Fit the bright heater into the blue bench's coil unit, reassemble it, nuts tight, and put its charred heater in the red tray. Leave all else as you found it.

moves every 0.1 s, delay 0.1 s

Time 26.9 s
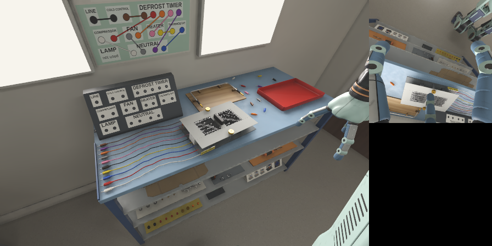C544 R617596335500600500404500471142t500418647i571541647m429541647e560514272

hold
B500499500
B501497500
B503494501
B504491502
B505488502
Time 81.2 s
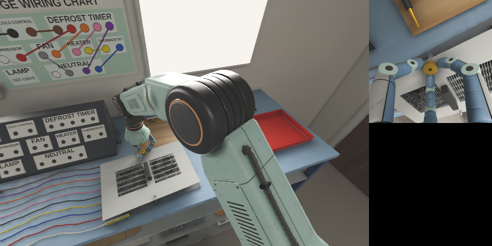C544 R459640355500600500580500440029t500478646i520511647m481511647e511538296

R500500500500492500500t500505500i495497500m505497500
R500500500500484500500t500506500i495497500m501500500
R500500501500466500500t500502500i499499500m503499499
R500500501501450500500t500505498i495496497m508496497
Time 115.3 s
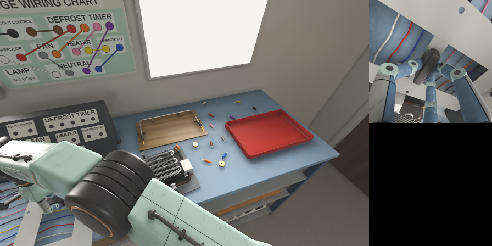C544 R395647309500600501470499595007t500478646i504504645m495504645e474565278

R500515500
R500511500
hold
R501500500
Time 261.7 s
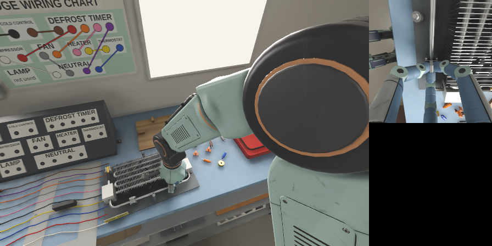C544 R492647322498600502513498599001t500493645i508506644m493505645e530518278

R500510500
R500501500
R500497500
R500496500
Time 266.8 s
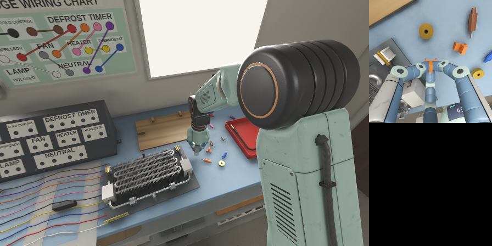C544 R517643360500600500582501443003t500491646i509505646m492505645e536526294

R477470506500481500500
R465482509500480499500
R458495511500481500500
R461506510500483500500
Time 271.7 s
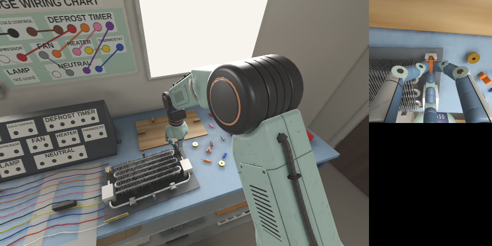C544 R496646366500600500599500484005t500490647i509506647m491505646e526534300

R505486500500503500500t500495499i504502499m496502499
R512478500500508500500t500491499i508504499m492505500
R529483499500514500500t500491500i507503500m494504501
R544494499500519500500t500495500
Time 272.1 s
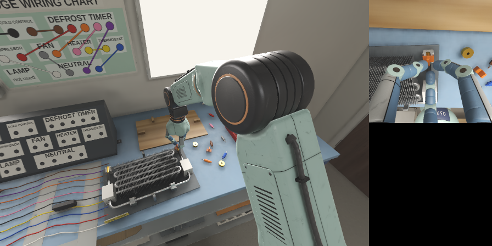C544 R500639366500600500597500476018t500483646i514509646m486508646e530530297

R553500499499521500500t500499501
R554501499499522500500
R552502498500522500500
R546504498500520499500
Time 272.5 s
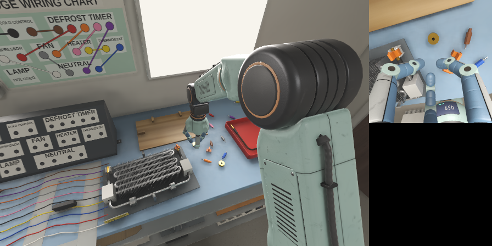C544 R522639365499600500585501447024t500480647i517510646m483510646e539526294

R529513499500517499500
R512519501500513499500
R503515500
R500506500500502500500
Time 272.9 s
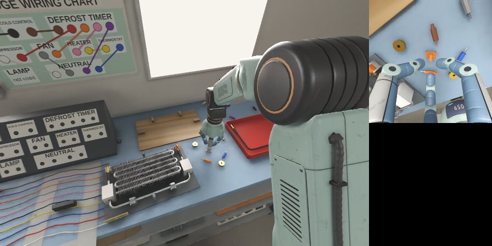C544 R533644364500600500570500429024t500480647i517510646m483510646e541527297

hold
hold
R500505501500501500500t500506500i496498500m504497500
R500510502
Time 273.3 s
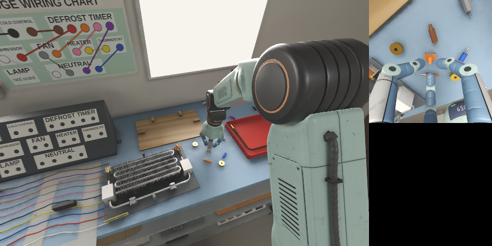C544 R532645364500600500570500428023t500480647i517510646m483510647e541528297

R500512501500501500500t500506500i496498500m504497500
R500510501t500506500i496498500m505498500
R500506500t500506500i496498500m504498500
R500503500t500506500i496497500m505498500
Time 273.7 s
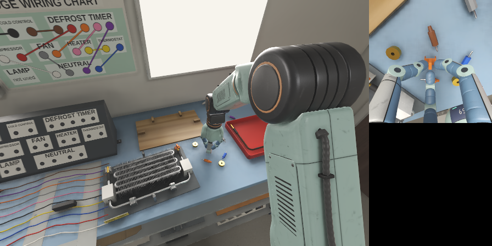C544 R533650365500600500569500427010t500489647i513508647m488507647e541530300

Rt500506500i496497500m505497500
Rt500502499i499499499m501499499
Rt500505496i493496496m506496496
Rt500510494i488493492m511493492
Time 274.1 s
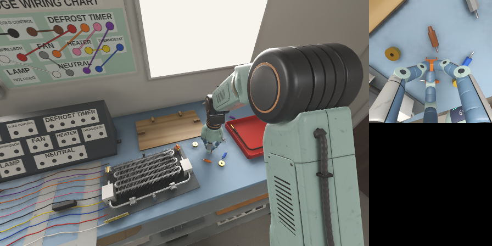C544 R532650365500600500569500427006t500491648i511507647m491506647e541530300

Rt500512493i485491491m514492491
hold
Ri487491492
R500497500
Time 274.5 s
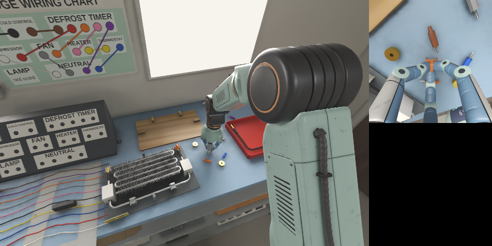C544 R533650365500600500569500427003t500493646i510507646m492505646e541530300

R500492500
R500481500500499500500
R499470500500497500500
R493461498500494500500
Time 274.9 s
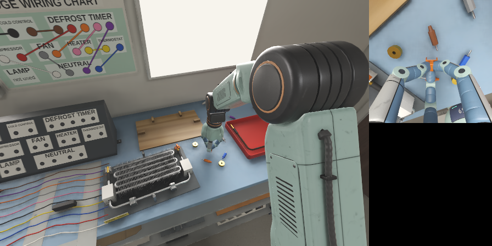C544 R532644365500600500570500428003t500493646i510506646m492505646e541527296

R484459496500492500500
R469471492500492500500
R456487488499492500500
R450496487499492500500
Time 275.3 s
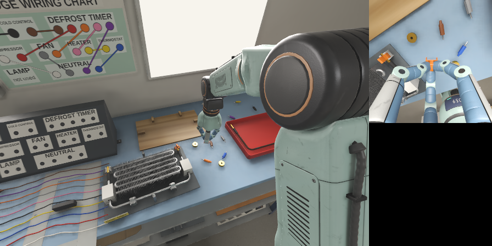C544 R520630362500600500578500438003t500493646i510506646m492505646e538522289

R448499487500493500500
R448500486500493500500
R449500486500493500500
R449501486500493501500
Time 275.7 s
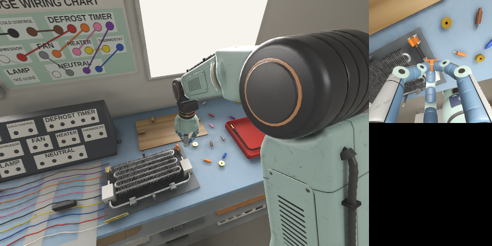C544 R500630357501600500584499446003t500493646i510506646m492505646e531524288

R449500487500493501500
R449500487499493501500
R448500486499493501500
R450500486500493501500
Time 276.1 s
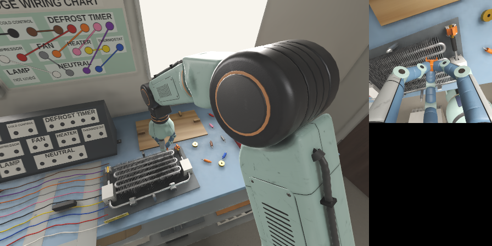C544 R478630351500600500589499455003t500493646i510506646m492505646e522527289

R450500487500493501500
R448500486500492500500
R449500487500493500500i487490491m512492492
R449500487500493501500
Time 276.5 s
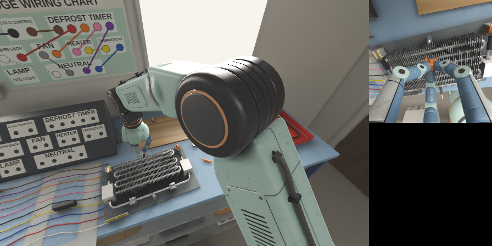C544 R455630346501600500594499465003t500493646i510506646m492505646e510533290

R448501487500493501500
R448501486500493501500
R452503487500493501500
R465515491500492501500
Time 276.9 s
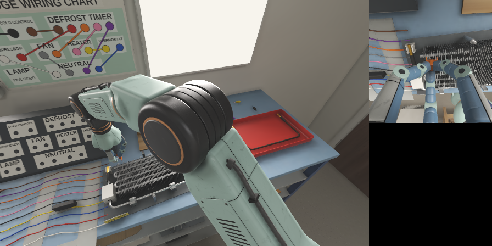C544 R433630341500600500597500475003t500493646i510506646m492505646e498543290

R478527495500493500500
R490528498500496500500
R497520499500498501500
R501511499
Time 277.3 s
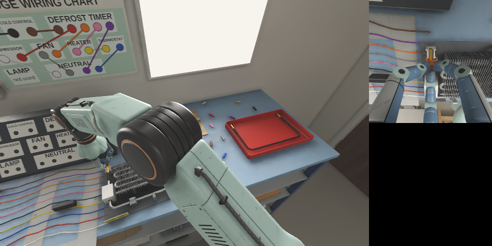C544 R425640339501600500599499483003t500493646i510506646m492505646e492550291

hold
hold
hold
R500502501506500502500
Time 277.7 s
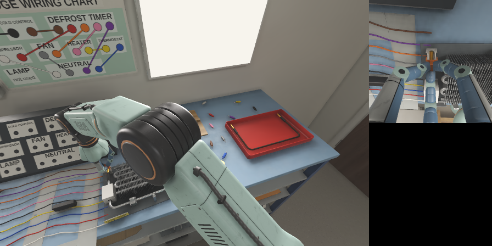C544 R425642339500600500599500483003t500493646i510506646m492505646e492550291

R500504501513500505500
R501503498515500506500
R501503496514500506500
R500504497509500504500
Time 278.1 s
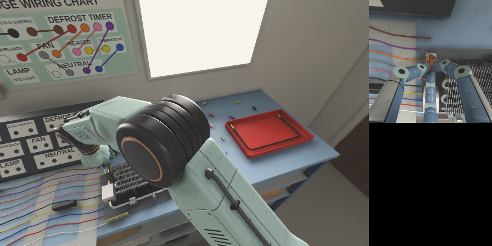C544 R425643339492597521598512485003t500493646i510506646m492505646e495542287

R500504498i487490491m512493493
R501502498
R502501497499500499500
R501500500494500497500
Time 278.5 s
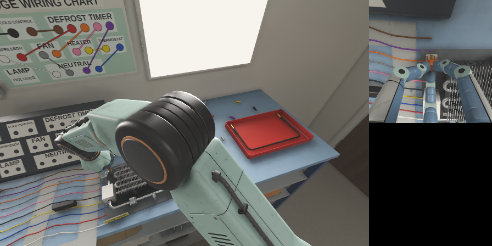C544 R425644338492597522598512485003t500493646i510506646m492505646e496541285

R499500504488500495500
R498501506485500494500
R497502505486500494500
R498501503491500497500
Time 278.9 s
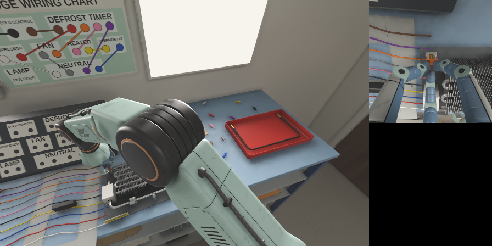C544 R425644339499600503599501483003t500493646i510506646m492505646e492550291

hold
hold
hold
R500503501
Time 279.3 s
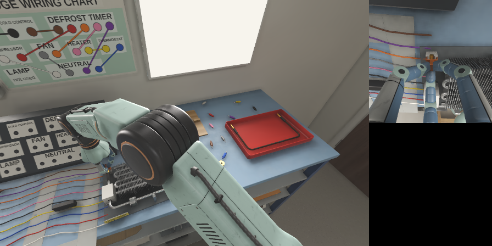C544 R424644339500600500599500483003t500492646i510506646m492505646e491552292

R500506501
R500509501t501511494i488488492m508495495
R500513501
R500515502t501510494i490487492
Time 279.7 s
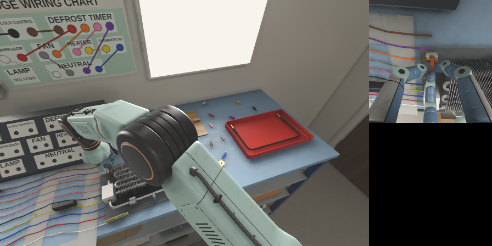C544 R424646340499600500599501483000t500494646i508507645m494504645e491552293

R500518502t500510495i489491493m511494493
R500517502
R500515502
R501508502
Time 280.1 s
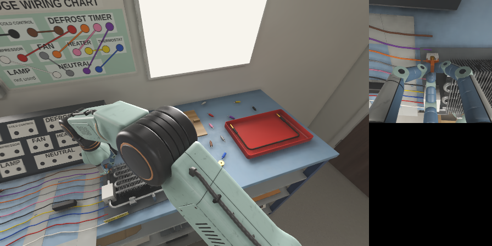C544 R423647340499600501599501483000t500494645i508508644m494504645e490553293

R501500502
R500497502
R500496502
R500496502
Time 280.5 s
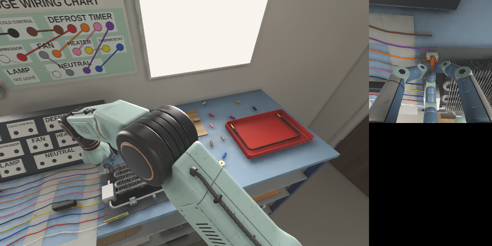C544 R424646339500600500599500483001t500494646i508508646m494504645e491552292

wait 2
Rt500505497i494495496m506496496
R500498502t500500499i499500500m501500500
R500497502t500498500i502501500m498501500
R500495501500499500500t500496500i504502500m497502500
R498486499500492500500t500488500i510504500m491505500
R494478494500482500500t500476500i519508501m480511500
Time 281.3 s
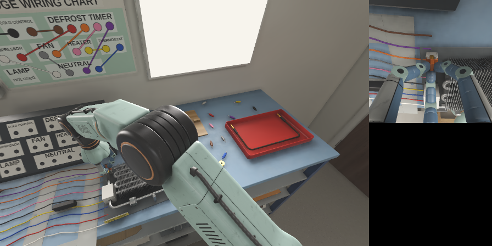C544 R424643339500600500599500488011t500488646i512511646m490507646e491551292

R484482482501467500500t500481501i514505501m483509501
R474493472501454500500t500489500
R468499466500447499500i503500500
R466500464500444500500
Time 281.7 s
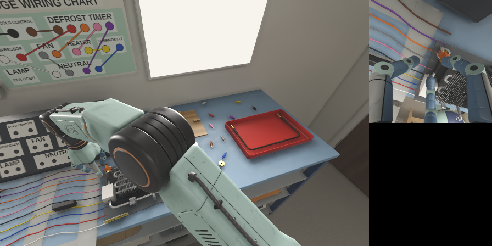C544 R416638331500600500592500539045t500469647i526516647m474515646e486553287

R466501464500444500500
R467501465500445500500
R469504467500445500500
R474508472500448500500
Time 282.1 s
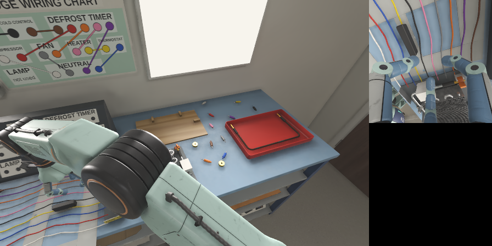C544 R399639314501600500523500597046t500469646i527515647m473516646e478560280

R483515483500455501500
R493521494500465501500
R499515500500480500500
hold
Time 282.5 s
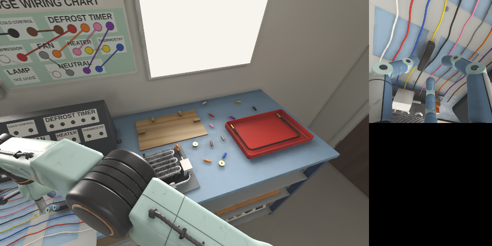C544 R395645310500600500474500596046t500469646i527515647m473516646e474565278

hold
R501500500
hold
hold
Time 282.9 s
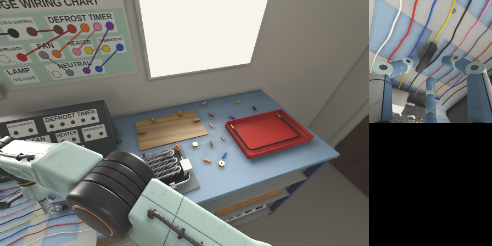C544 R395646310500600500471500596046t500469646i527515647m473516646e474565278

R500508500t500504500i495497500m504498500
R500515499
R500517500t500504500m504498500
R500515500t500504500i495497500m504498500
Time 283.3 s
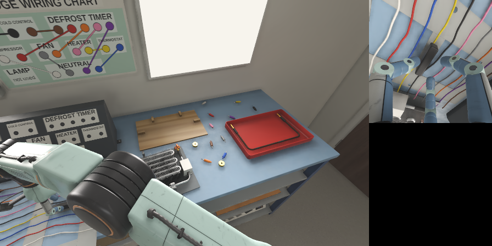C544 R395650309500600500472500596039t500472646i523513647m476514646e473567278

R501510500t500504500i495497500m504498500
R500504500t500504500i495497500m504497500
Rt500499500i495497500m504497500
R500501500i495497500m504497500
